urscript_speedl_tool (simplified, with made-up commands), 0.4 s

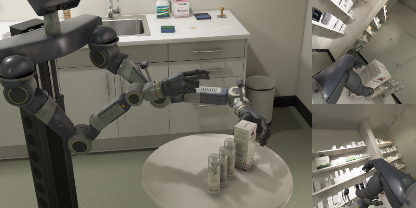R 137 637 1420, 92 15 36, 37 -62 -69, 64, tips 15 8 125, 24 86 126, 6 87 125, -10 40 67, -22 39 60. L 297 811 1319, -45 21 -87, -89 0 46, 77, tips 15 -1 124, 21 -92 125, 4 -92 125, -12 -94 122, -27 -93 108. Camera 1879, -1 46 89, 100 3 0

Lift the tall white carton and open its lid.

right: speedl(in_tool([0.000, 0.000, 0.000, 0.00, 0.00, 0.00]), a=5)
right: rq_move(85)
right: set_thumb([0.000, 0.000, 0.000])
right: set_index([0.000, 0.000, 0.000])
right: set_middle([0.000, 0.000, 0.000])
right: set_ring([0.000, 0.000, 0.000])
right: set_little([0.000, 0.000, 0.000])
left: speedl(in_tool([0.001, 0.008, 0.072, -0.09, 0.01, 0.02]), a=5)
left: rq_move(73)
left: set_thumb([0.000, -0.006, 0.000])
left: set_index([0.000, 0.006, 0.001])
left: set_middle([0.000, 0.005, 0.000])
left: set_ring([0.000, 0.005, 0.000])
left: set_little([0.000, 0.005, 0.002])
